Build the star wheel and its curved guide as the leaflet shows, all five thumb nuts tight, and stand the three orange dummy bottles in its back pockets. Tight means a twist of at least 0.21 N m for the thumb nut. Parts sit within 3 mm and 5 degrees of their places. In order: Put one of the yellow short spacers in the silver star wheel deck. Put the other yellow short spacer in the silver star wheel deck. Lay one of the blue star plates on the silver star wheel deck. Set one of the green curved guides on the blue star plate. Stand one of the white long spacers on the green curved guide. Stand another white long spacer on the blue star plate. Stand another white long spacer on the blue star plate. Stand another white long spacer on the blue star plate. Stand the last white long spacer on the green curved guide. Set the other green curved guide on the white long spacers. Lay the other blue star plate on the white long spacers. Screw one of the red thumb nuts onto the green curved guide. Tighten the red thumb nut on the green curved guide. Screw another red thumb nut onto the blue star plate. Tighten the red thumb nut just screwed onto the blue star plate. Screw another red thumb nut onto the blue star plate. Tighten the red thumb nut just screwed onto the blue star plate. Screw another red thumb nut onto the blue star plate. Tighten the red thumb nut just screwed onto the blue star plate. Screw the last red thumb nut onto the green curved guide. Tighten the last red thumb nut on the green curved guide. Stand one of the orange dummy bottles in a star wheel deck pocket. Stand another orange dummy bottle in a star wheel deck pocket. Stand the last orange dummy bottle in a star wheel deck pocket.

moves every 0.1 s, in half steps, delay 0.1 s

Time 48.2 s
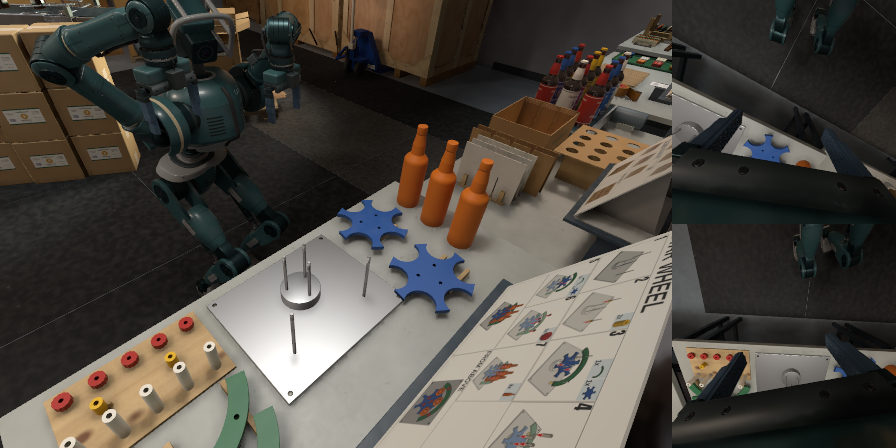C541 R412594443501600500549500587110e345568462 L467612497500600501549500587110e462571571

hold
R500496500 L500496500
R500486500e500486500 L500486500e500486500
R500472500e500470500 L500472500e500470500
R500458500e500460500 L500458500e500460500
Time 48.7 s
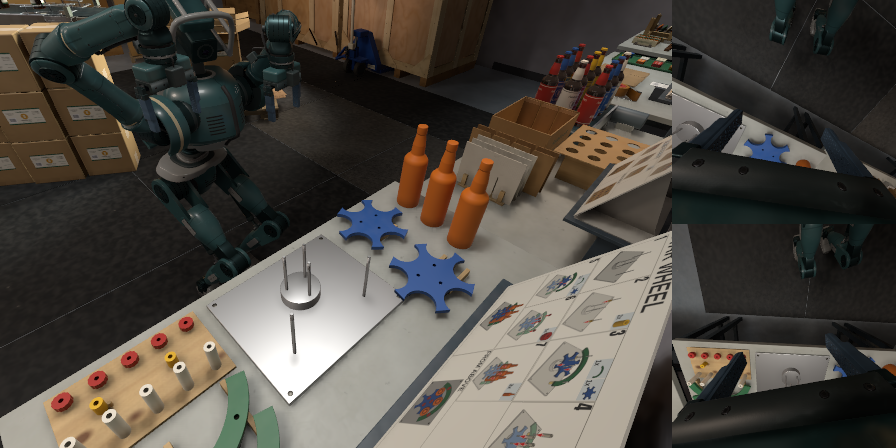C541 R412591443501600500549500587110e345567462 L467609497500600501549500587110e462570571

R500450500e504456503 L500450500e498458498
R500450500e504456503 L500450500e498458498
R500456500e500458500 L500456500e498458500
R500460500e500460500 L500460500e500458500
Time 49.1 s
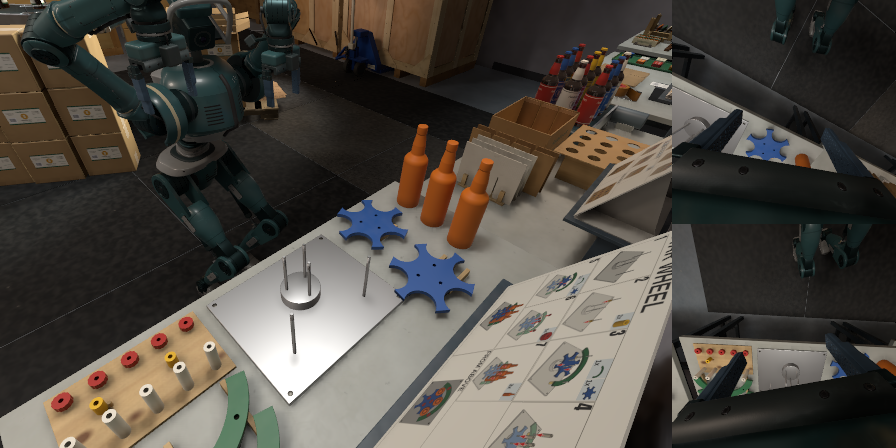C541 R412581443501600500549500587110e346557462 L467599497500600501549500587110e462561570

R500462500e500460500 L500460500e500460500
R500462500e500460500 L500460500e500460500
R500462500e500460500 L500462500e502460500
R500460500e500460500 L500462500e502460500
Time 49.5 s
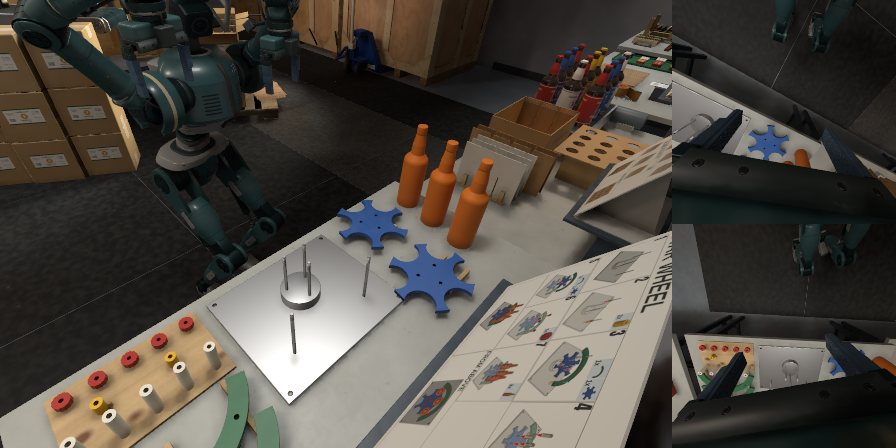C541 R412573443501600500549500587110e346549462 L467591497500600501549500587110e462552570

R500460500e500460500 L500462500e500460500
R500460500e500460500 L500460500e500460500
R500462500e498460498 L500462500e500460500
R500470500e496462497 L500470500e504460503
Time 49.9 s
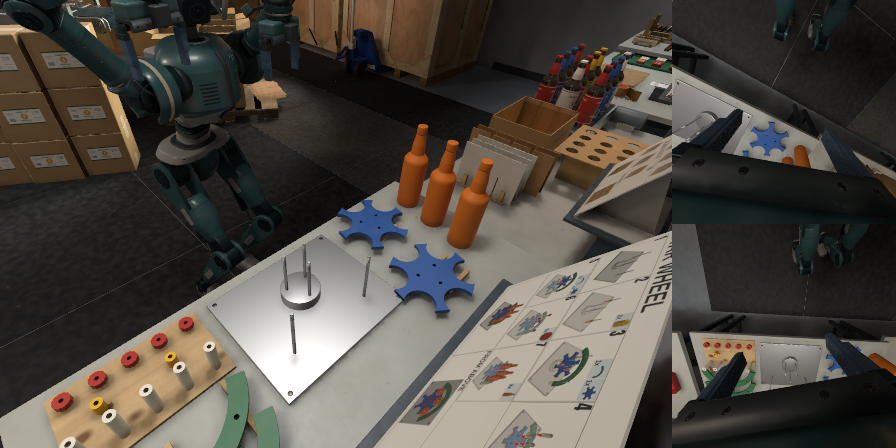C541 R412564443501600500549500587110e346540462 L467582497500600501549500587110e462543570

R500484500e496476497 L500484500e504472503
hold
hold
hold
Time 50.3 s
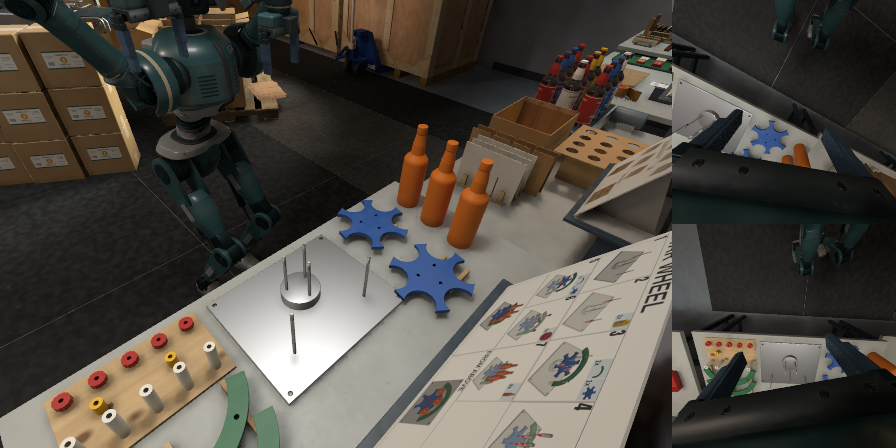C541 R412561443501600500549500587110e345535462 L467579497500600501549500587110e462538571

hold
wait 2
R497500496500504498500
R489502489500510498500
R482504482501516496500
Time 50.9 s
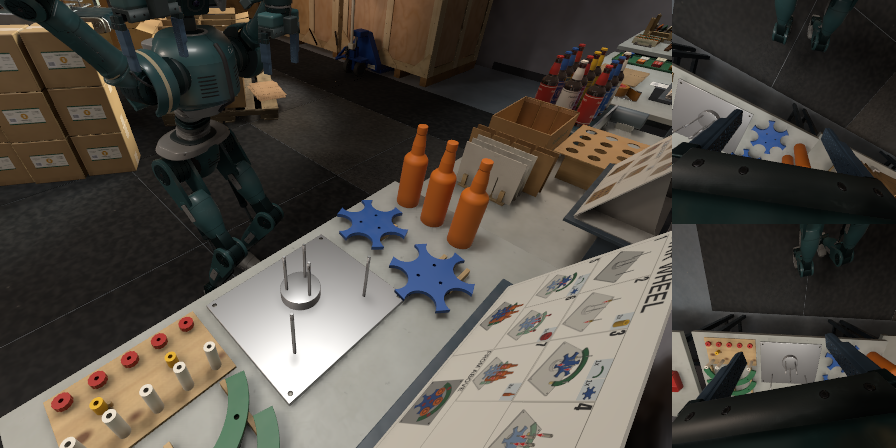C541 R412561443501600500549500587110e345535462 L467579497500600501549500587110e462538571

R477506475501522494500e473510503
R470508470501528490500e465512504
R464510465501534490500e460518501
R459516460504540488500e456524498
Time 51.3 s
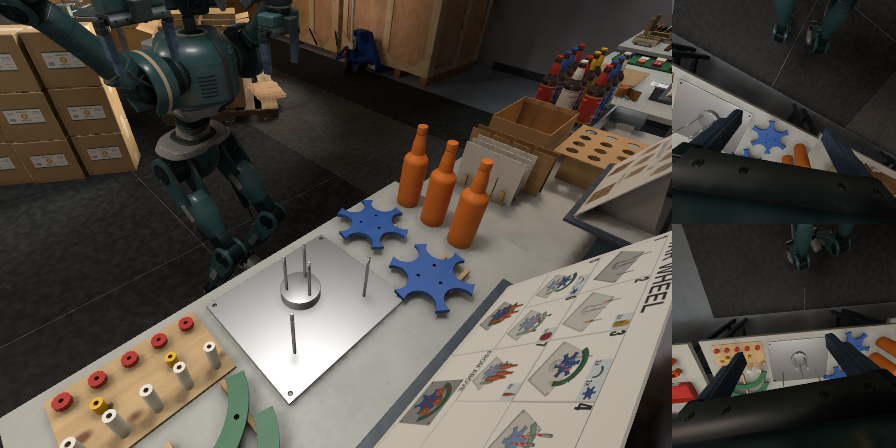C541 R407562438506600500563496578110e339537462 L467579497500600501549500587110e462538571

R455522456506544487500e452528500
R450530453508546487500e450534498
R450536453510550485500e448542495
R450546453514552486500e448548495
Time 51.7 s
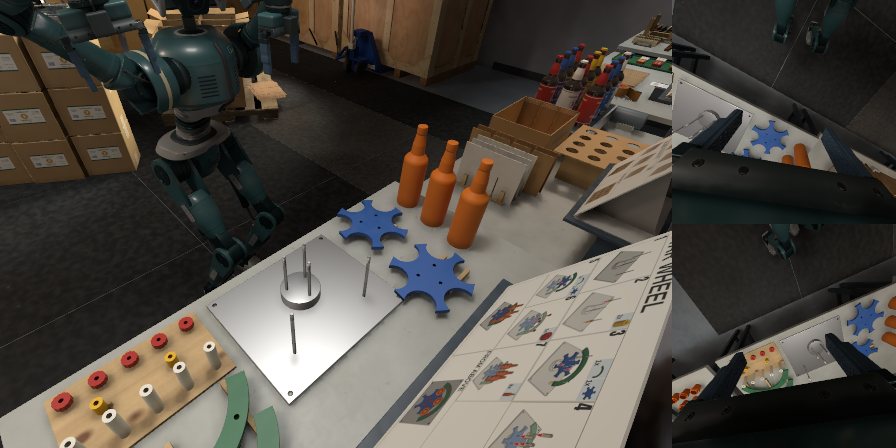C541 R397567429516599501583486553110e329543461 L467579497500600501549500587110e462538571

R453554456516552486500e450552494
R461562459518552486500e453558490
R468572464522552487500e459564487
R478578467526550487500e466566485
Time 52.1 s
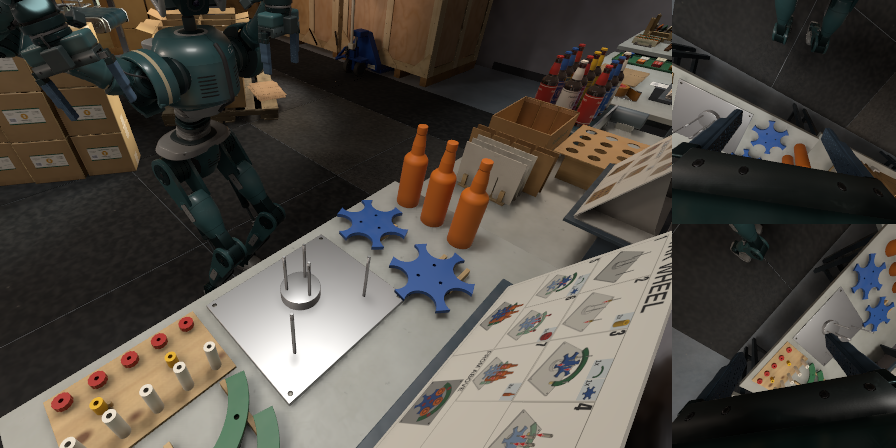C541 R388576420526596504594473520110e318555459 L467579497500600501549500587110e462538571

R489584474526548487500e472568482
R503586480528544489500e478570481
R516586488529540492500e489570476
R529584496529538494500e497568473
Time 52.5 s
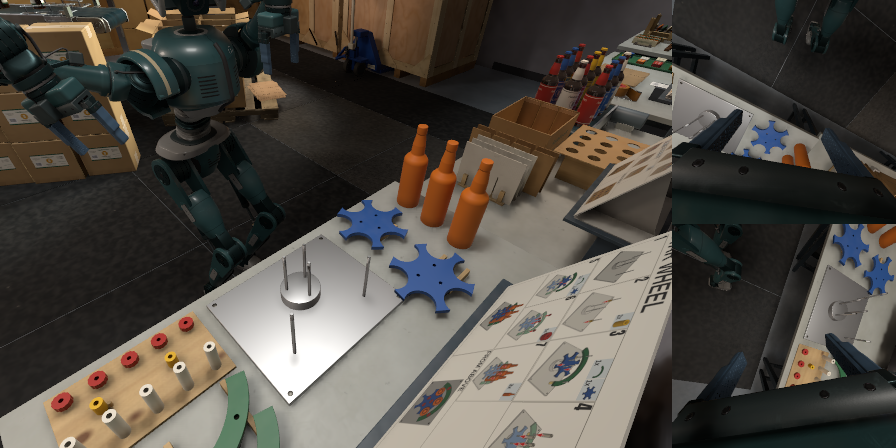C541 R385596413540591511590464475110e311570456 L466579497500600501549500587110e462538571

R540582503529534498500e504566472
R549576508529530498500e512562469
R556568515526528499500e518554470
R562560520524524501500e522548471
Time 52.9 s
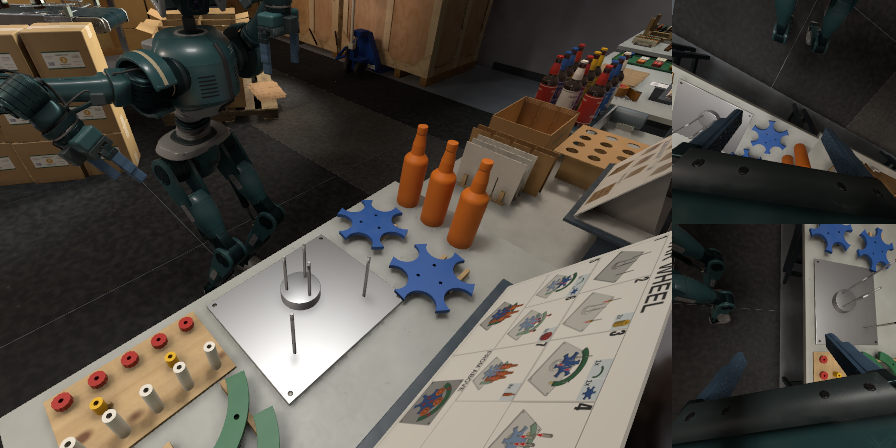C541 R393614413547586520578470445110e312584450 L466579497500600501549500587110e462538571

R563554524524520503500e526540471
R563546526522518505500e528534471
R561540530518516504500e530528474
R559530530514514504500e527520475
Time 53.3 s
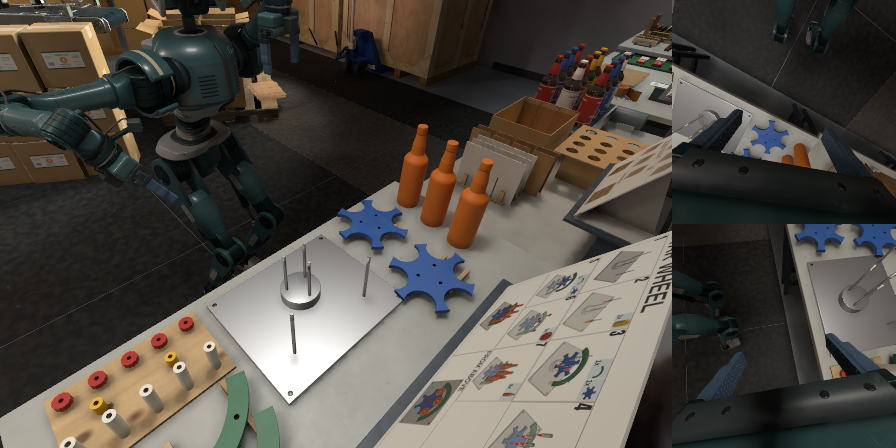C541 R405625417549583527569481430110e318593444 L467579497500600501549500587110e462538571

R553526529511514506500e529514480 Le498500500
R547520528511512508500e529510482 Le500496500
R541516526509510505500e526504485
R536514521505508505500e522500487
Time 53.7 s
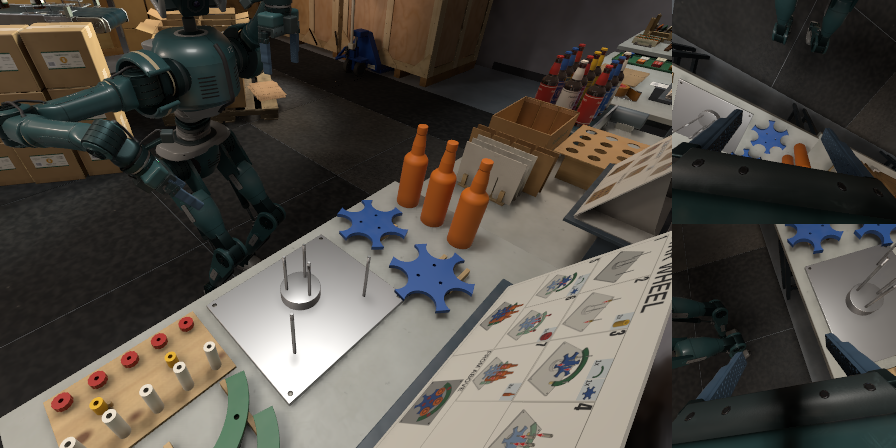C541 R417631424549582530562492422110e324597439 L467579497500600501549500587110e462538571

R530512520505508505500e520500488
R524508517503506504500e517500490
R517506512501506504500e513500494
R513504508502504502500
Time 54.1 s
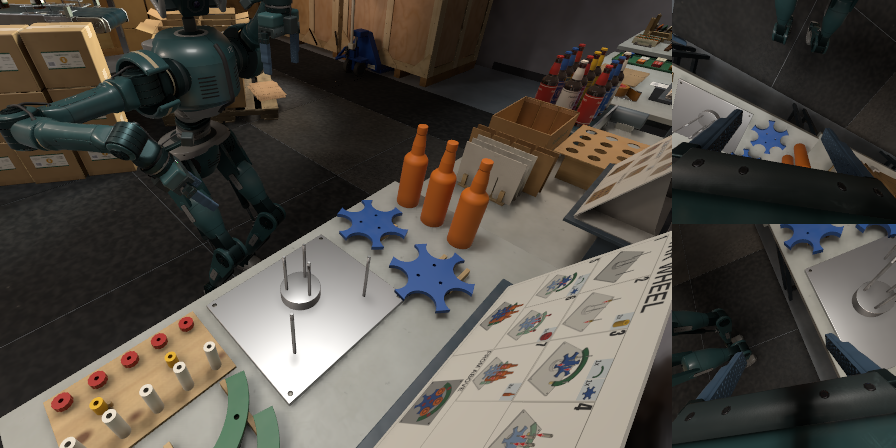C541 R425634428547582531557498418110e329597436 L467579497500600501549500587110e462538571

R507502505
R504502503
hold
hold
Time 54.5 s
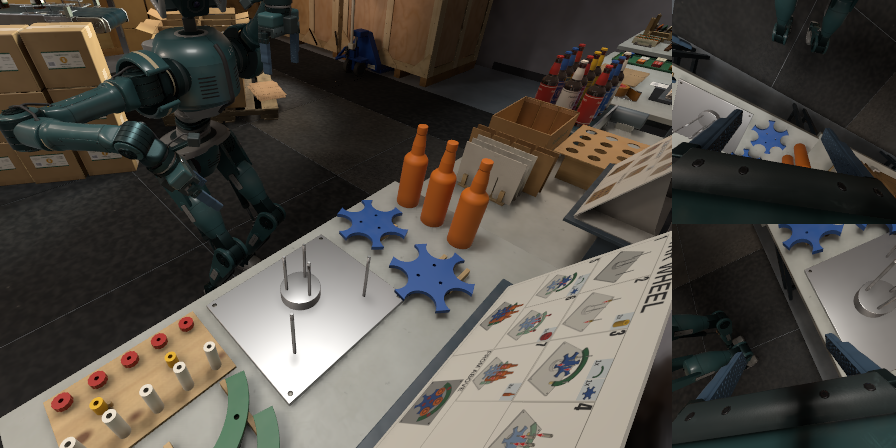C541 R427635430547583531555500417110e330597435 L467579497500600501549500587110e462538571

hold
B501499499
B505495498
B510490495
B515485493
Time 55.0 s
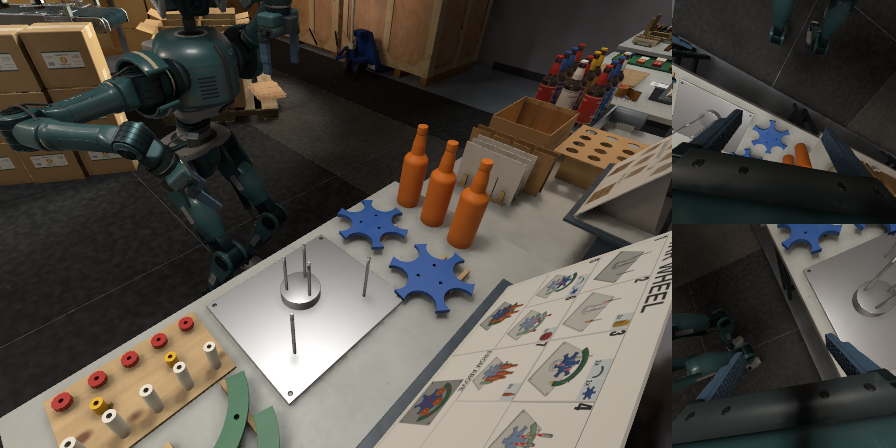C541 R427635428547583530555499416110e330597434 L467578495500600500550500587110e462538569

B520480490
B524475488
B527472486
B530469485
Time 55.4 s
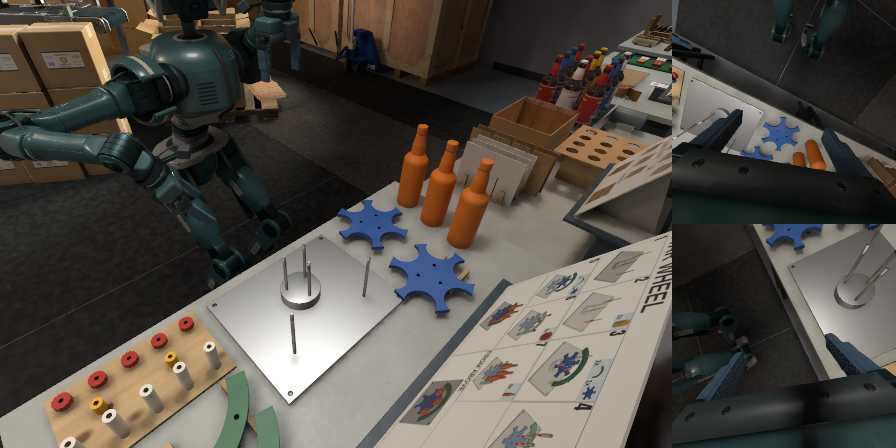C541 R426635417548583529553499415110e329597425 L468579483500600500552500585110e465538556

B533466484
B535464483
B536463482
B537462482
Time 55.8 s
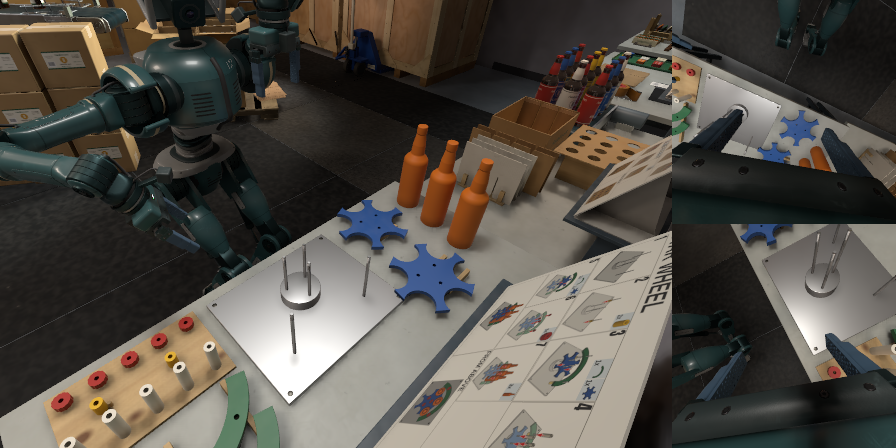C541 R424635392549583526548500412110e328597408 L469579456500600501557500582110e470538533

B537462482
B536463482
B534465482
B532467484
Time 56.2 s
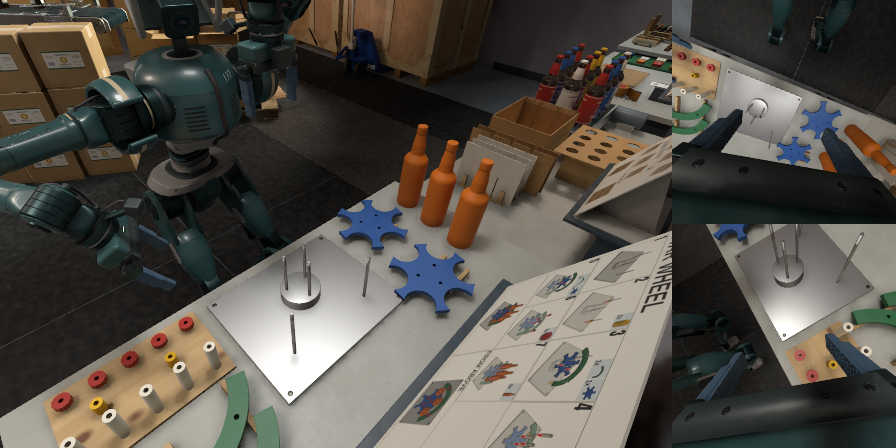C541 R420635368551583524543500410110e325597389 L469579429500600501561500579110e474538506

B529470486
B526473487
B522477488
B518482491
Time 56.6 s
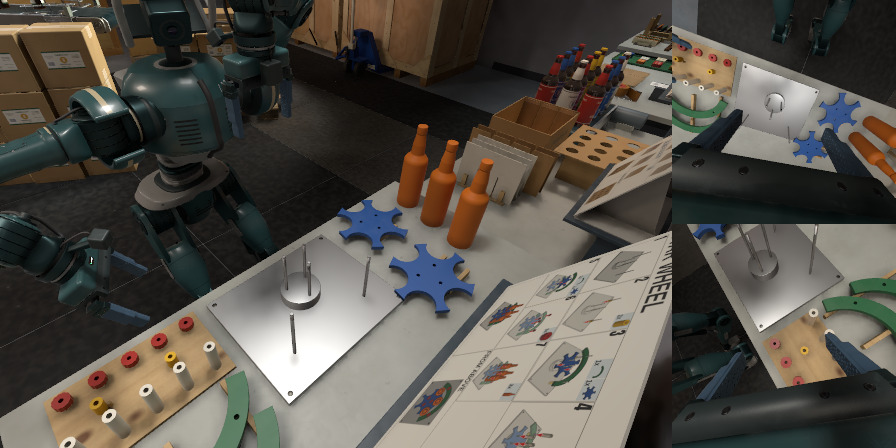C541 R417635350552583522539500408110e322597374 L468579409500600501564500577110e476538484

B513487494
B509491496
hold
hold
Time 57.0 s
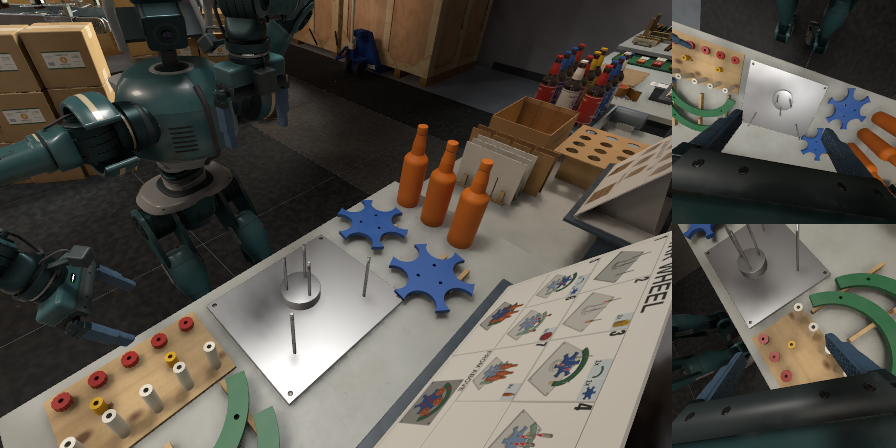C541 R415635342552583521537500407110e321597367 L467579400500600501566500575110e477538474

hold
hold
hold
R500506500500500500460 L516520514500488500500
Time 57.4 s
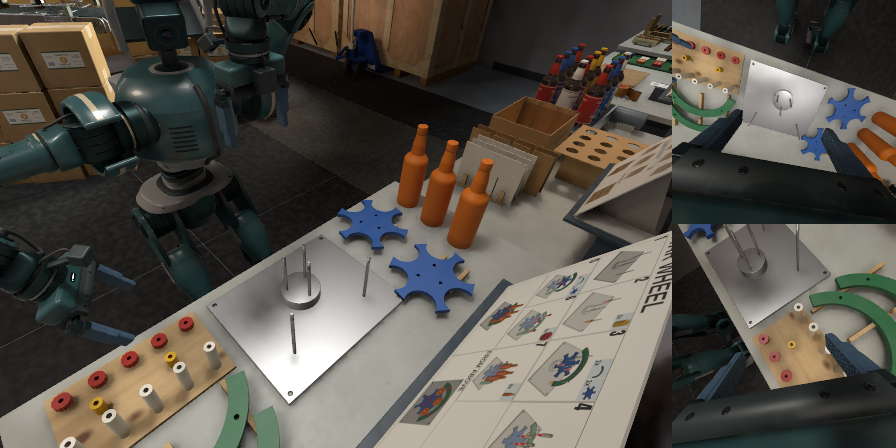C541 R415635342552583521537500407110e321597367 L467579400500600501566500575110e477538473

R500512500500500500460 L534540535502476502500
R502516500500500500460 L550554549501466504500
R502516498500500500460 L558562554501460504500e547498559
R500518498500500500460 L559566558502458502500e543500560
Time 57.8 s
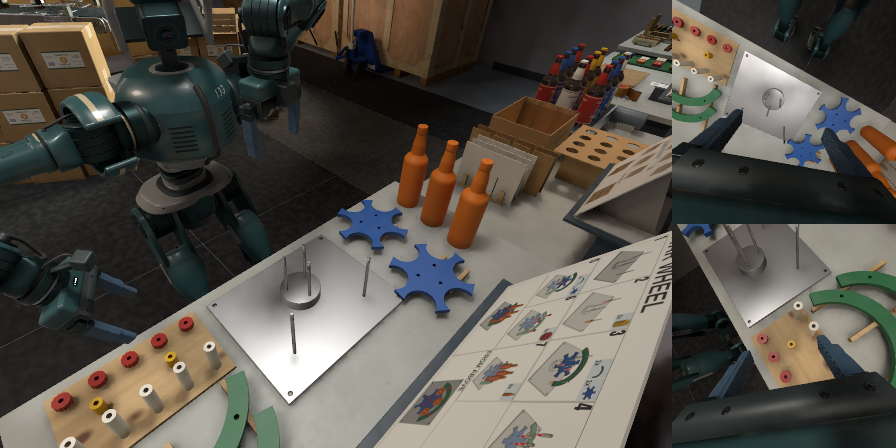C541 R415638342552583521537500407084e321597367 L475588408498600501550500587110e484538480

R500520500500500500468 L559566558502458502500e541504558
R500524500 L559568558501458504500e539508556
R500526498 L559568556501458504500e535510555
R500526498 L559568558501458504500e543522554
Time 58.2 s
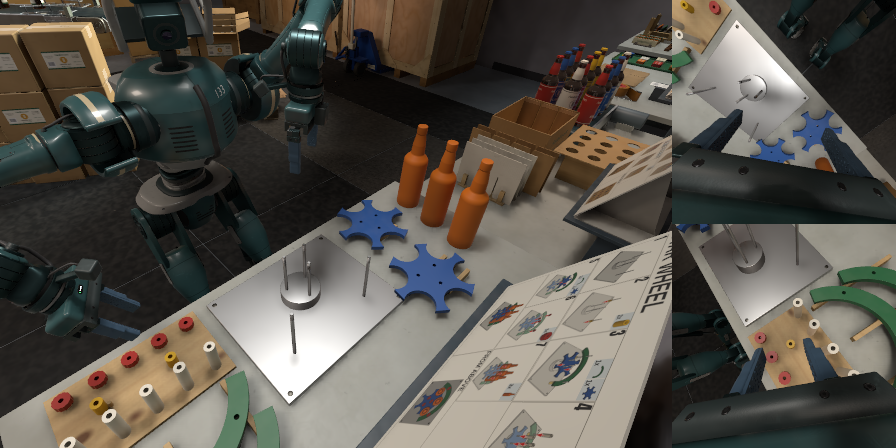C541 R415642342552583521537500407053e321597367 L486601419496600501524500597110e493539493

R502526498 L559568558501458504500e559544558
R502528500 L561568556499458504500e561554558
R502530498 L561568556499458504500e557560560
R500528498 L557568556499458504500e553566561
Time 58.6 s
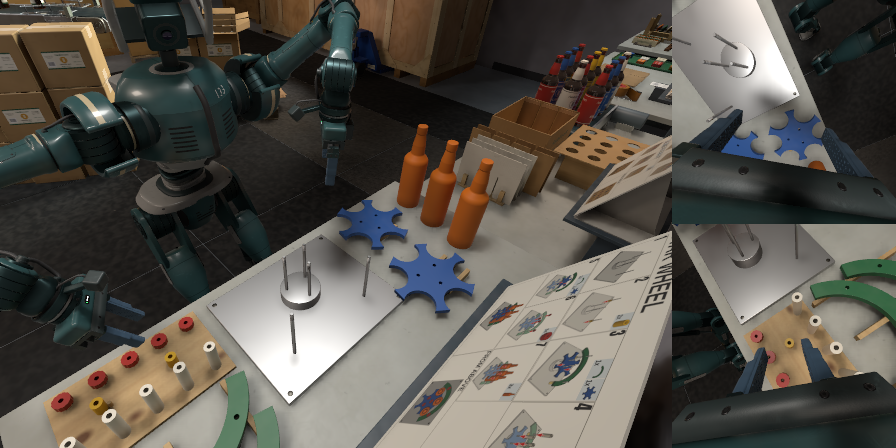C541 R415648342552583521538500407048e321597367 L501617433492600499488500599110e504547506

R500528498 L557570556499458504500e546570563
R500528500 L559570556500458502500e536568563
R502528500500502500500 L559568556500460502500e530572564
R500528498 L560568554499460504500e520564561
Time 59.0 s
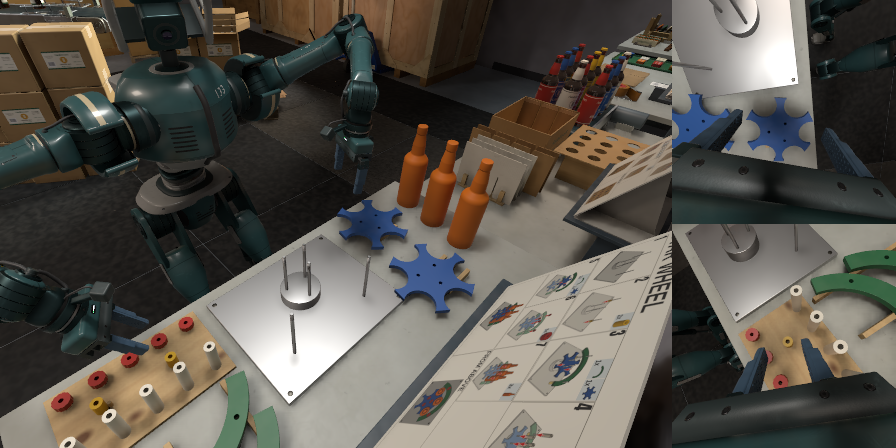C541 R416654341552583521537500407048e322598366 L513632445490599496458500591110e514562519

R500528498 L560570554497458504500e513562558
R500528498 L560570554498458502500e507560557
R500526500 L558570554498458502500e503562555
R502524500 L558572554498458502500e500556546
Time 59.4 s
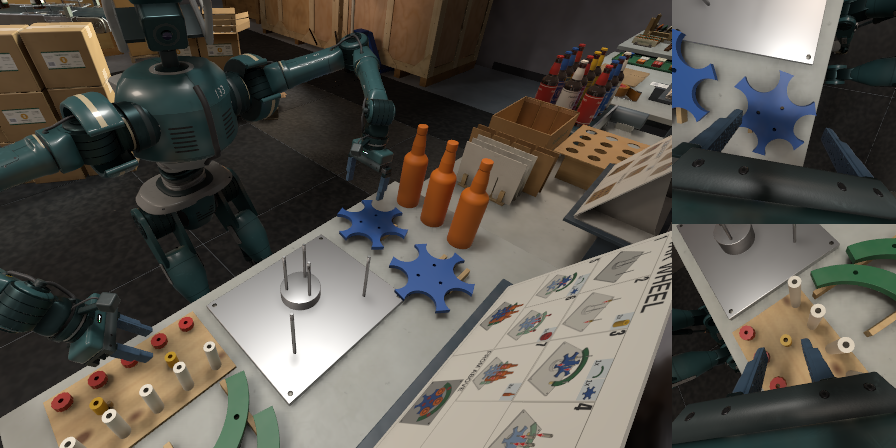C541 R416660341552583520537500407048e323598365 L524645455489599492435499576110e517576532

R502522500 L558572552498458502500
R500520498 L552568547498462502500e493542537
R498518500 L543562540498466502500e494538528
R500512500 L525538523498480500500
